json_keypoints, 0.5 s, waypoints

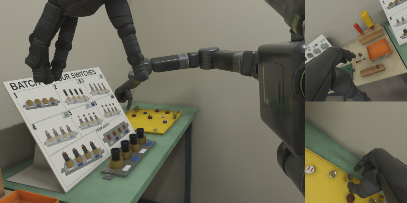R 621 -449 55, 0 0 -100, 98 -22 0, 17, tips 15 25 124, 15 69 125, 6 43 74, -10 40 66, -22 39 60. L 439 369 311, 0 0 -100, -100 0 0, 96, tips 15 12 123, 21 -106 124, 4 -106 125, -13 -107 122, -28 -104 102. Base. Camera 325 672 343, 13 -97 -22, -99 -13 -2
{"right": {"points": [621.0, -448.7, 175.3, 603.0, -444.7, 55.3, 639.0, -452.6, 55.3], "thumb": [15.2, 24.6, 124.3], "index": [15.0, 69.5, 125.5], "middle": [6.4, 43.3, 73.9], "ring": [-9.6, 40.1, 66.0], "little": [-21.6, 39.1, 59.5]}, "left": {"points": [439.5, 369.5, 431.1, 381.3, 369.3, 311.2, 497.3, 369.4, 310.9], "thumb": [15.1, 12.0, 123.1], "index": [21.1, -105.7, 124.2], "middle": [4.0, -106.2, 125.3], "ring": [-12.5, -106.9, 121.5], "little": [-28.1, -104.4, 102.2]}, "base": [0.0, 0.0, 0.000]}

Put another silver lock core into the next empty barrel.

{"right": {"points": [623.4, -449.9, 151.5, 605.5, -445.8, 31.5, 641.5, -453.8, 31.5], "thumb": [15.4, 25.1, 124.3], "index": [14.8, 69.3, 125.5], "middle": [6.3, 43.8, 73.6], "ring": [-9.6, 40.1, 66.1], "little": [-21.3, 39.1, 58.9]}, "left": {"points": [439.8, 369.4, 430.9, 381.5, 369.2, 311.1, 497.5, 369.3, 310.8]}, "base": [0.2, 0.2, 0.001]}
